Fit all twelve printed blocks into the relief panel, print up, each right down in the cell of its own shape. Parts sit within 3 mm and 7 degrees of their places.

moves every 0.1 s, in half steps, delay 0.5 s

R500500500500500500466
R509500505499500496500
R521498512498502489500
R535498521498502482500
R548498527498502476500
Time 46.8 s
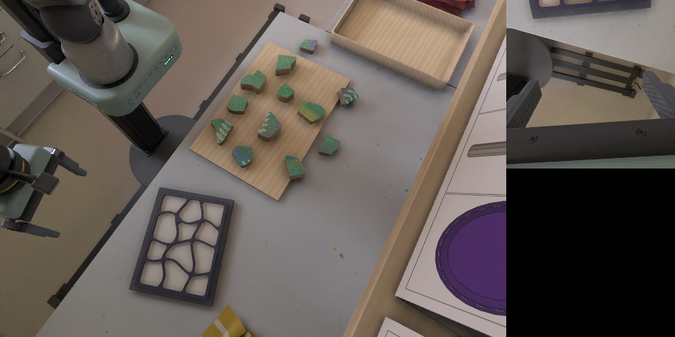C571 R408636284506599492482493402110e398531366

R560498534495504471500
R569496539494504468500
R578496544495504466500
R585498547494506464500
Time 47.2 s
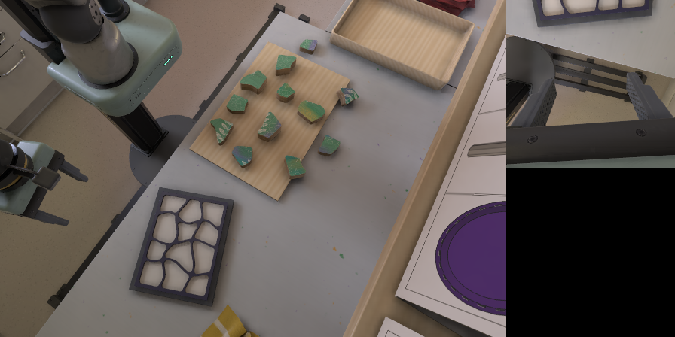C571 R413636287514599490480493402076e398530369

R588500550493506466500
R590504551495506471500
R590508551496506475500
R590512551497506480500
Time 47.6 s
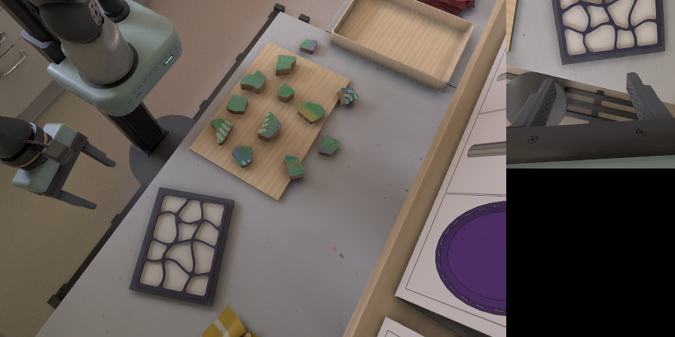C571 R428636295536592486476494403076e397529376

R590516551499508485500
R589520548500508489500
R587526548500508494500
R583532546503506499500
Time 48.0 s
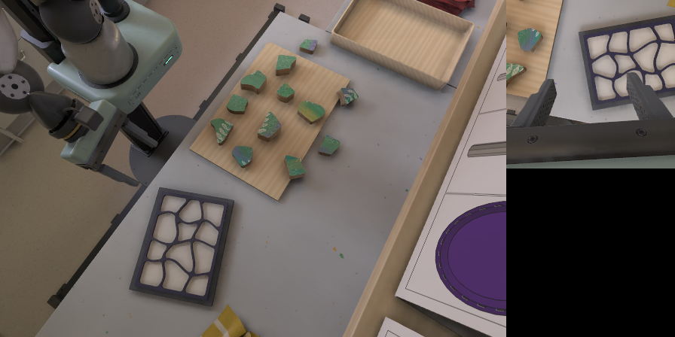C571 R448636306554581479470496405076e398528383

R576538544502506501500
R565540538502506501500
R556544533504506501500
R548550525504504501500e560514462
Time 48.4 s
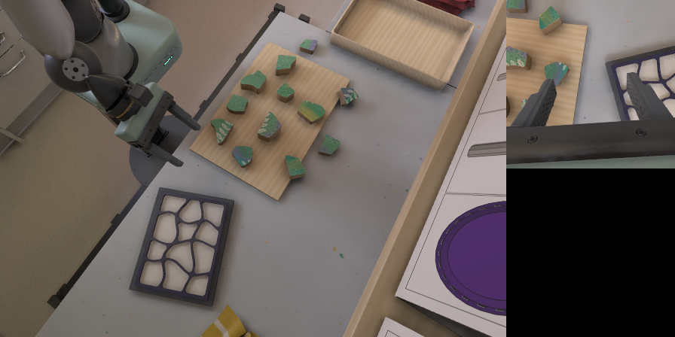C571 R468641317559576475464498407076e400528382

R536554519503502503500e569518471
R519546511501502503500
R508534503
R502516501
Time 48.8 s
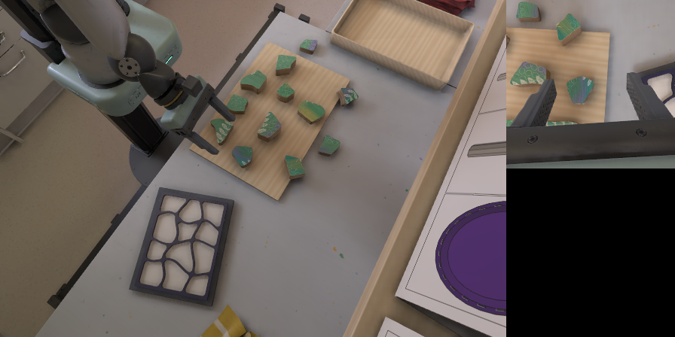C571 R483650325557578475460500408076e408530372

hold
R497500501
hold
R503502499
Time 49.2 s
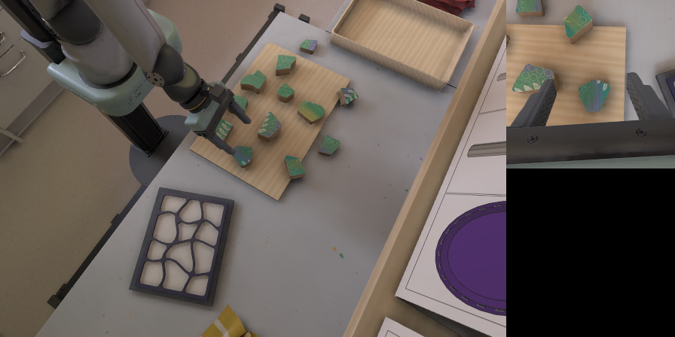C571 R488660328556579475459500409076e421534367

R506512496e523508500
R511528493e546516495
R512552496e570530487
R508570494498500499500e591544483
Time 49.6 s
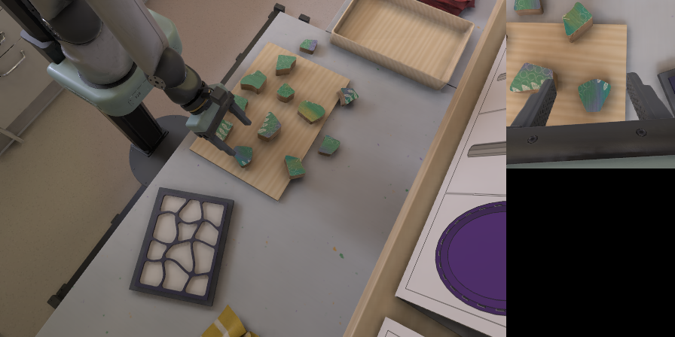C571 R488661328556579475459500409076e421534367

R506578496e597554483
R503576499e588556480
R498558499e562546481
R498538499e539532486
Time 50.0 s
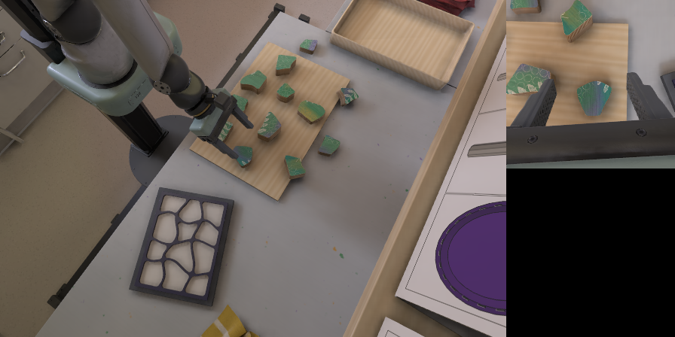C571 R490667327556579475459500409076e431538365

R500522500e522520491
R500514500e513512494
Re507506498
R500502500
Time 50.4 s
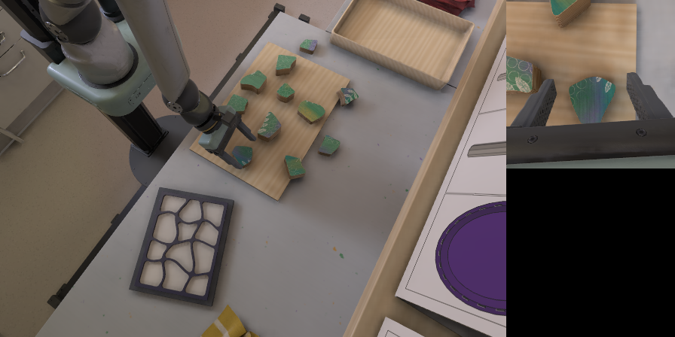C571 R490683326556579474459500409076e449549361

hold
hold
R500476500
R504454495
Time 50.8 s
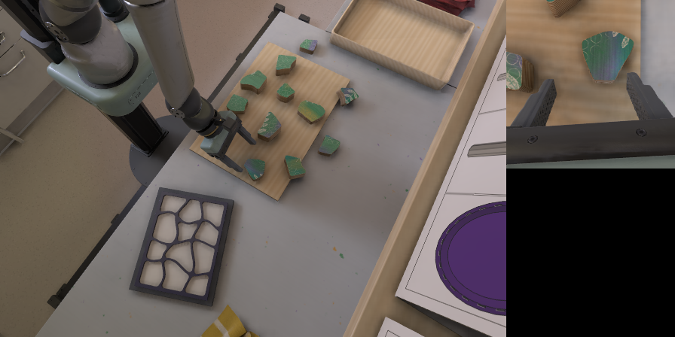C571 R490687326556579474459500409076e453552359

R521456469500504500500e466474513
R543470445502508501500e488492504
R542484447502506501500
R528494461500506500500
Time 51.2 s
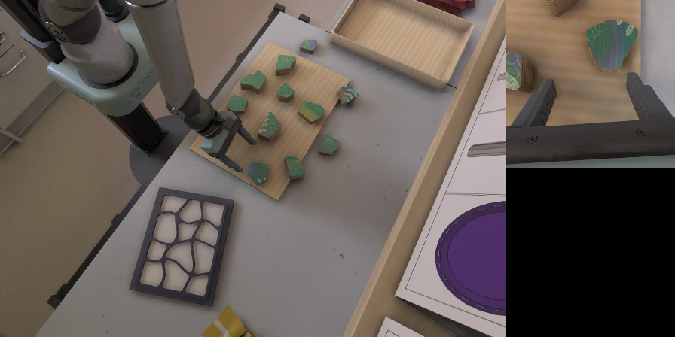C571 R491685326556579474459500409076e451550360

R515500480
R506500494
hold
hold
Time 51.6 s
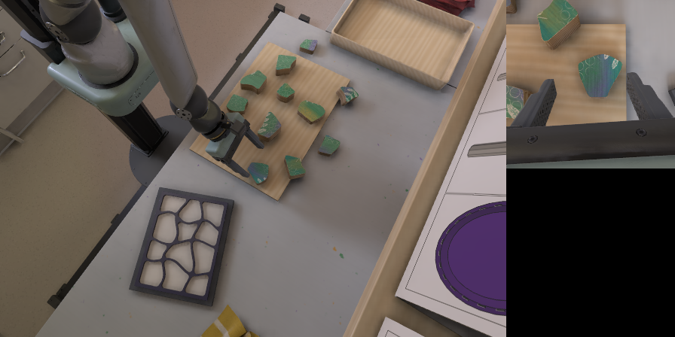C571 R497678317555579473455500410076e446547361

R507514498
R513528494
R510536495
R503534499
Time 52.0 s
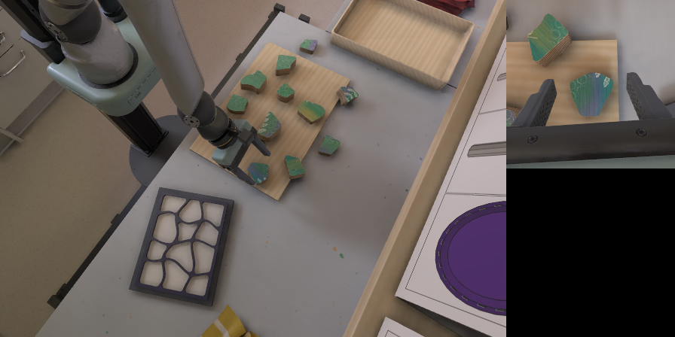C571 R499677314554579472454500411076e447548360

R500526500
R500516500
R500508500
hold
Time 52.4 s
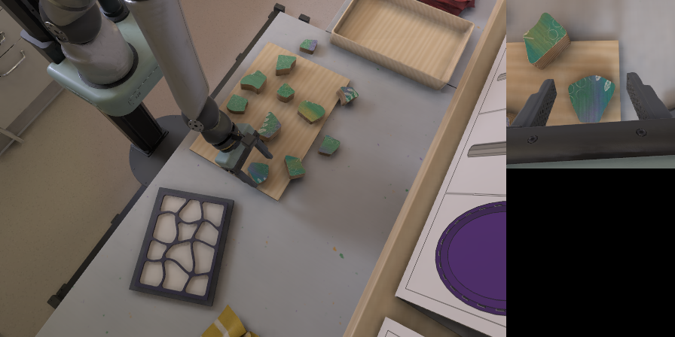C571 R501683314554579472454500411076e452552358

hold
hold
R500500500500498500468
hold
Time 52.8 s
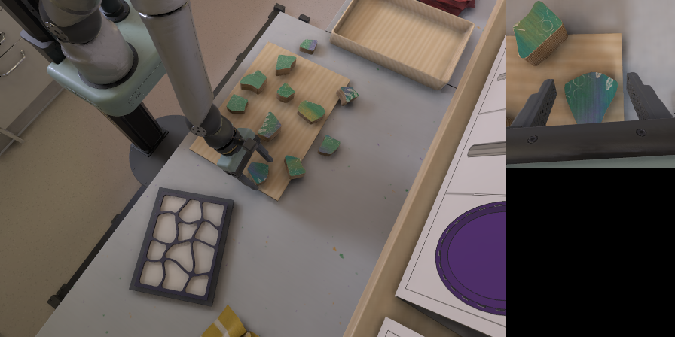C571 R501687314555579472454500411076e455555357

hold
hold
R500488500
R498468499
R493452495500506500500
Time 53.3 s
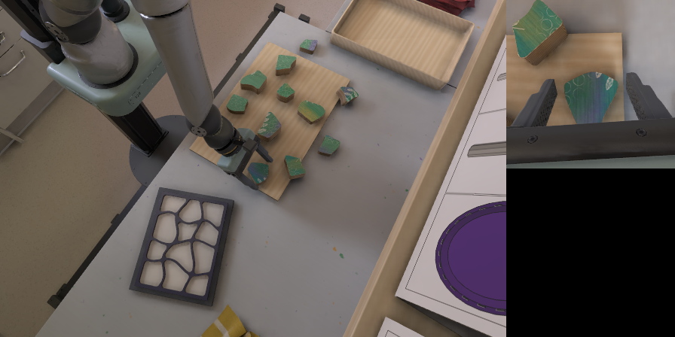C571 R501687314555579472455500411057e455555357

R482446490500514500500e467462535
R470454483500522500500e478470545
R458470475500530500500e494484547
R451486470500536500500e511496546
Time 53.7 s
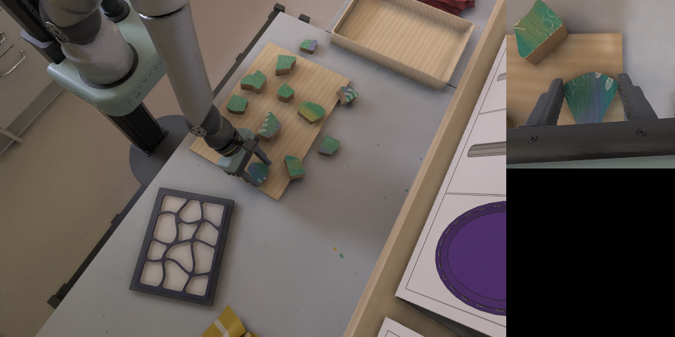C571 R501685314555579472455500411057e453553358

R451494470500538500500e522504546
R449498469499538502500e529512544
R449500469497538501500e532516543
R449500469498538499500e533520539
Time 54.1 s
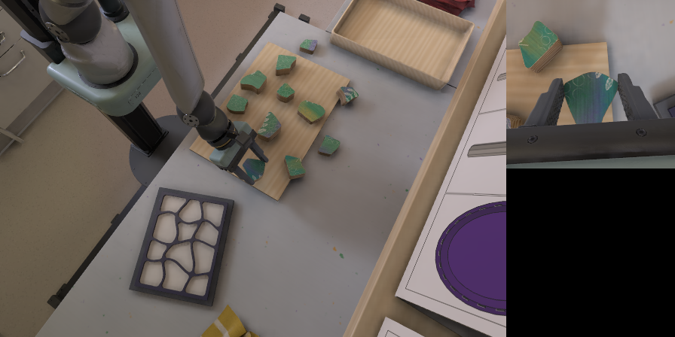C571 R496674311551579466444500417057e448546366

R449500469500538500500e530520534
R449502469499538502500e530522530
R449502469499538502500e531524528
R449500471500538500500e528524523
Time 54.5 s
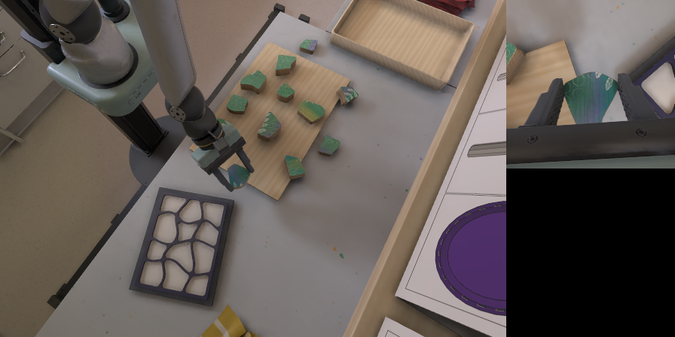C571 R485673304539579453423500437057e453548375

R449500471500538500500e524522515
R449502471500536500500e523522506
R449502471500536500500e522522499
R452506473499536502500e520520492
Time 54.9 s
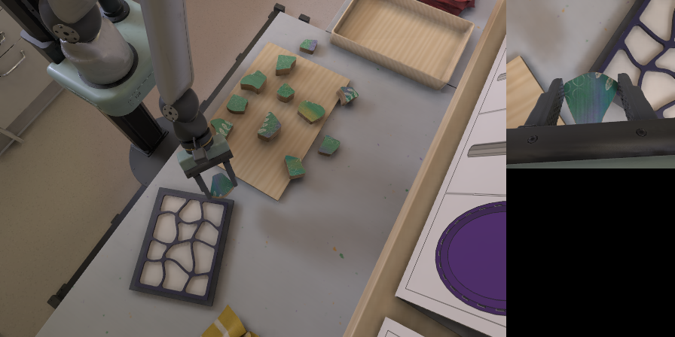C571 R473673297524579443408500462057e459552382

R457510477499530502500e520522486
R468518482500522500500e522524486
R481522489500514500500
R491518495500508500500
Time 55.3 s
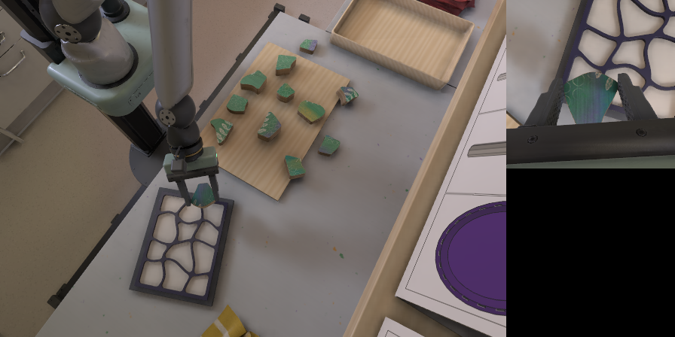C571 R462674291507579439401501489057e464557383

R496508499
hold
hold
R503518499
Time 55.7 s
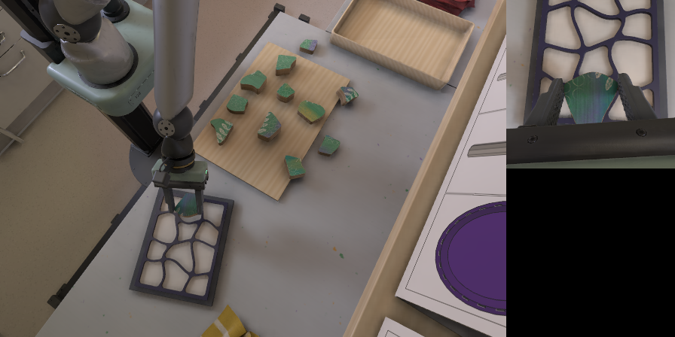C571 R453676287494579439400500510057e469562380

R504534499500498500500e534546506
R504532499e535546510
R501522503e521530505
R500516500e516522503
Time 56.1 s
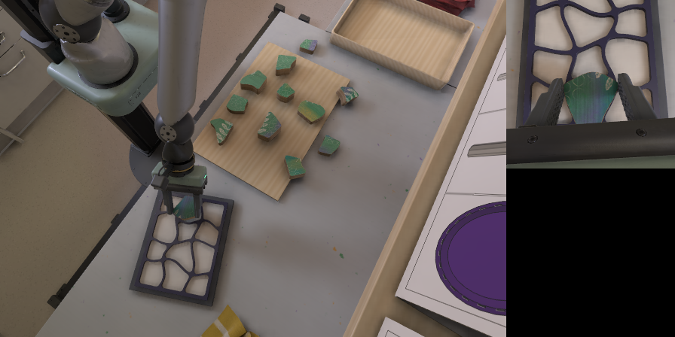C571 R453678286493579439401500512057e469563379

R500512500
hold
hold
R500504500500500500514
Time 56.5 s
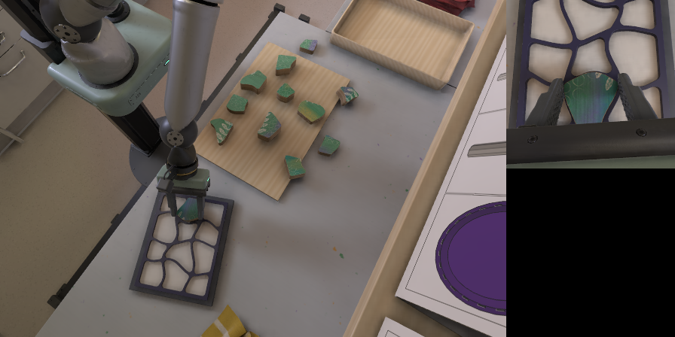C571 R453684286493579439401500511057e476571380

R500504500500500500513
hold
R498500499
hold
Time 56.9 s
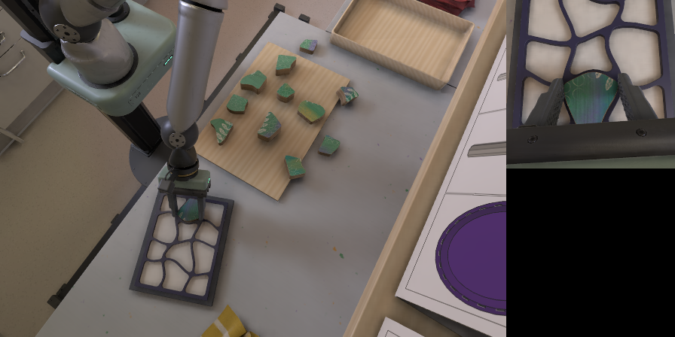C571 R453686286493579439401500511057e477573381

hold
R500480500
R504458501e473456510
R516444510500502500500e454436516
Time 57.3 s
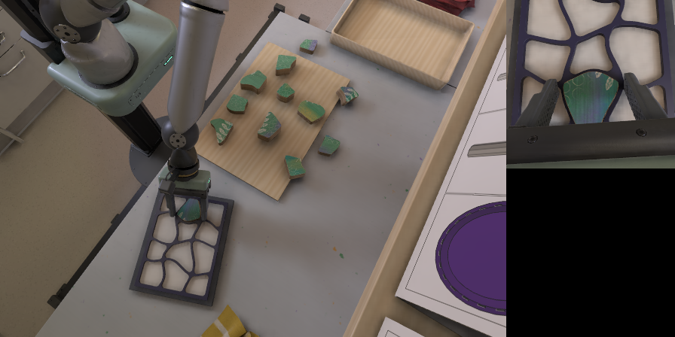C571 R453686286493579439401500511070e477574381

R535442521502504501500e440424515
R560454534502506501500e442432514
R582472544502508501500e456452510
R593488550503510499500e470472502
R593498550504510499500e485488499
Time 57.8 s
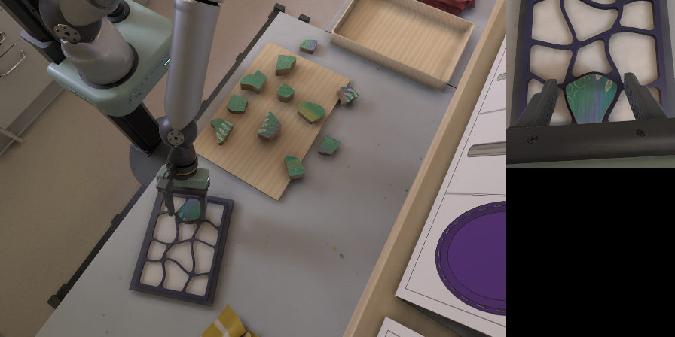C571 R454680286493579439401500512070e471565383

R591500549504508499500e494496492
R593502550503508499500e501502490
R593502550503510499500e507508486
R595502550503510499500e512514483
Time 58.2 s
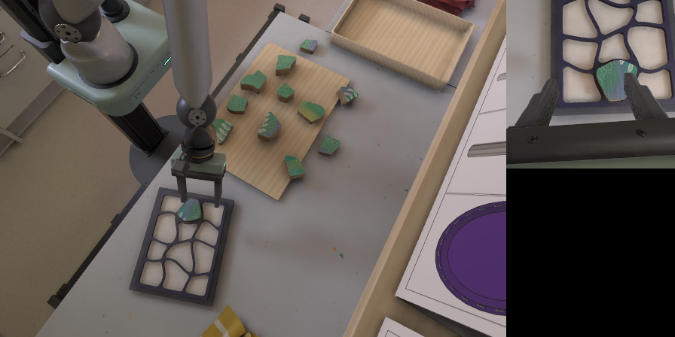C571 R469671294490580440401500517070e461554385

R593500550503510499500e517516481
R592500551504508499500e522524485
R593502550504508499500e527528484
R593502550503510499500e529534478
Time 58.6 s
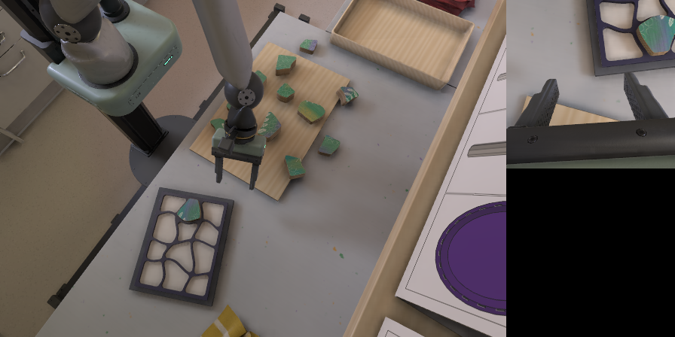C571 R489671305486581443403500524070e461554383

R593500550503510499500e532540482
R593502550503508499500e535548485
R593504550503508497500e538554484
R589506548503508497500e538560482
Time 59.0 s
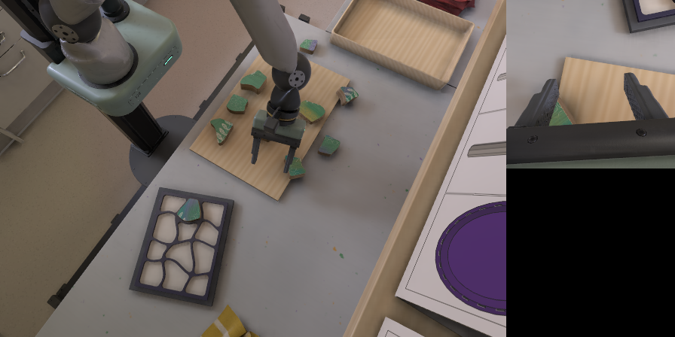C571 R510671317482582446405500531070e466559379

R578514542503508499500e539566490
R563522533501506498500e538566494
R541528523501504498500e525550490
R520526509e514532490
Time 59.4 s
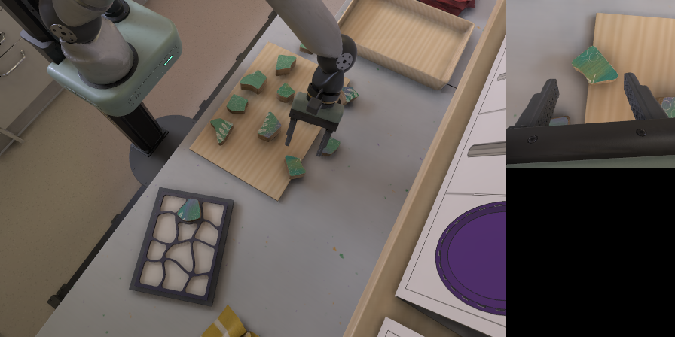C571 R531671328479584449407500538070e474570375

R508516503
hold
hold
hold
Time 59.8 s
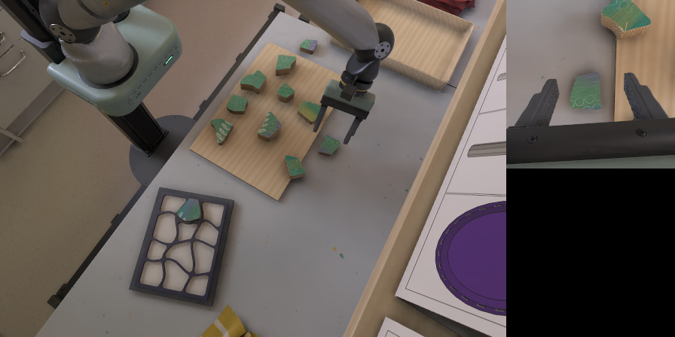C571 R547675336477585452410500543070e482584373

R496518492500500500493
R494536487
R496546488
R499542497
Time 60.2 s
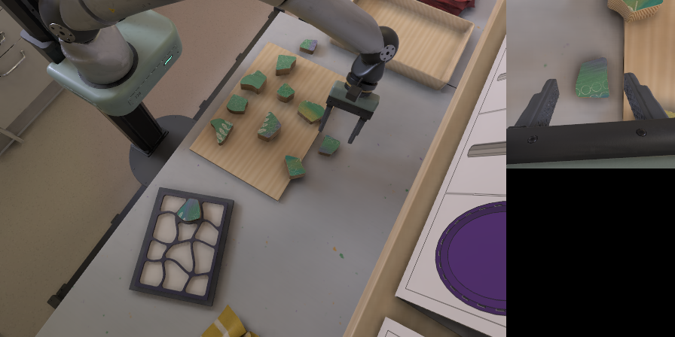C571 R549678337477585452410500543070e482585373

R500532500
R502520501
R500510500
hold
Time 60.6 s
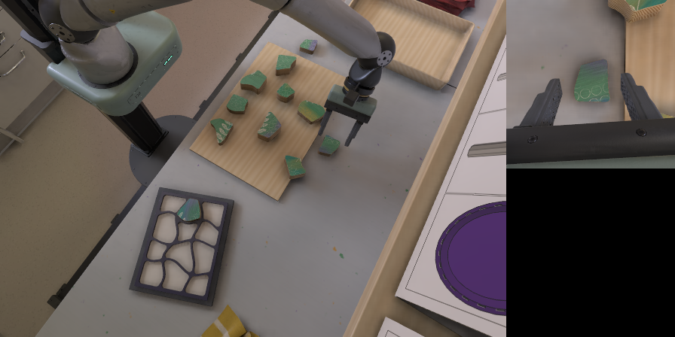C571 R548683335477585452410500544063e484589371

hold
hold
R500500500500500500469
hold
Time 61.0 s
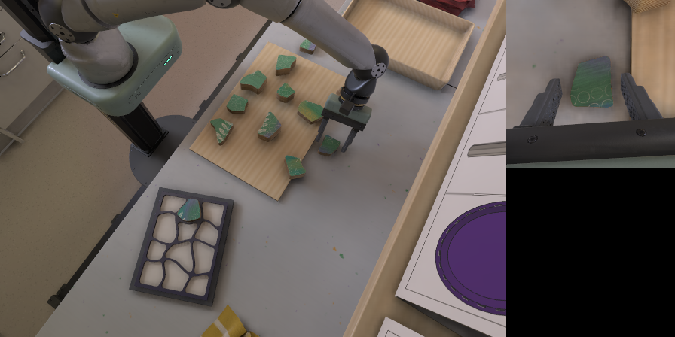C571 R548689335477585452410500543063e485592371

hold
hold
R500496500
R500478500
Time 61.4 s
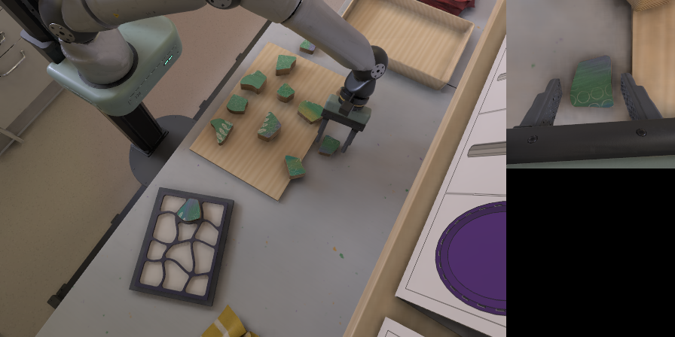C571 R548689335477585452410500543054e485592371

R498458499500498500500
R483446488502490501500
R467442474504480499500
R450450461505472498500
R441466456504466499500
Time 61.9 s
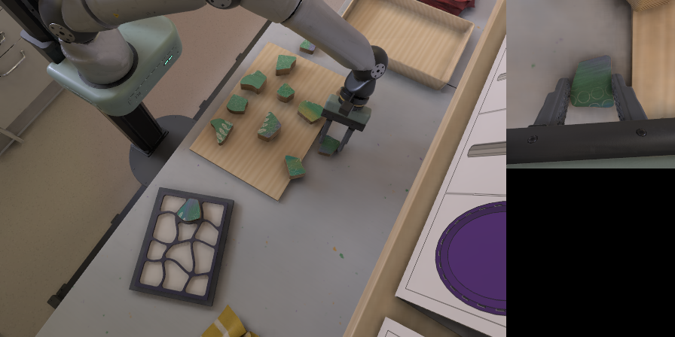C571 R548688335477585452410500543044e484590371

R438480453504464499500
R436488452506464500500
R436494452506464500500
R436498452504462499500
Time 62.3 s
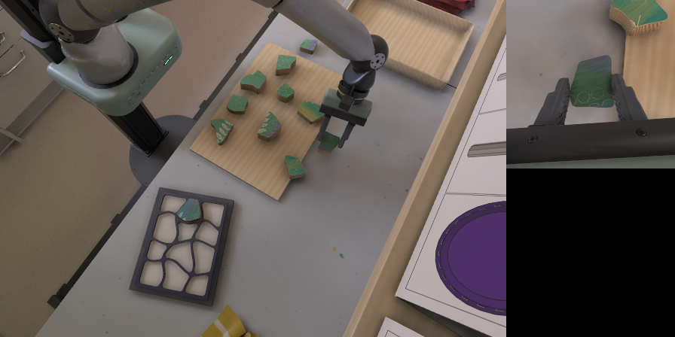C571 R543677331483586451406500533044e476574368

R436500452504462501500
R436500452504464501500
R436500452502464501500
R436500452500462500500
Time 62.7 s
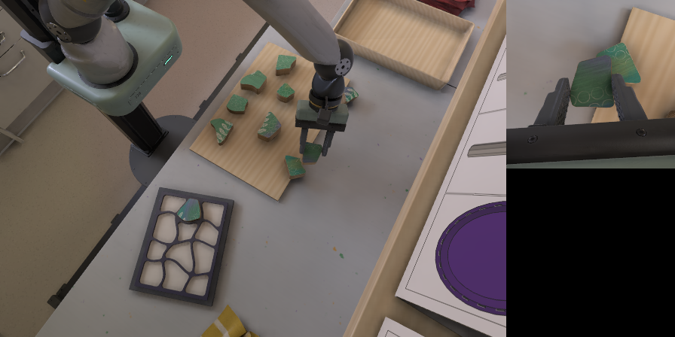C571 R529673321497588452400500506044e463560362

R436500454500462500500
R436500454500464500500
R436500454501464498500
R436500452499462497500
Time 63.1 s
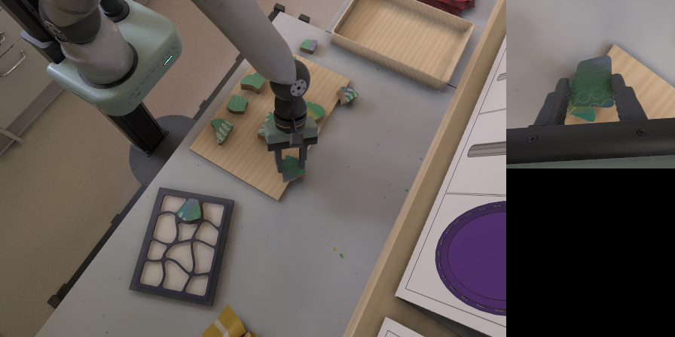C571 R514673310510589456403500477044e451552356

R436500454498462499500
R435500456498462499500e495498507
R434500453497464497500e503502503
R437500457497464497500
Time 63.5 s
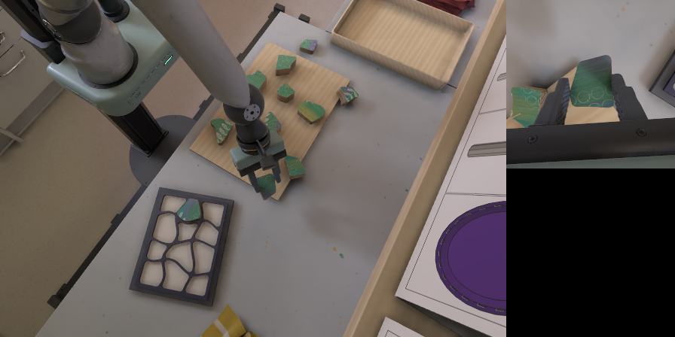C571 R500673300523589460413500450044e441547352

R434502452496464494500
R437510457498464495500
R444518461498468495500
R454524467499474496500
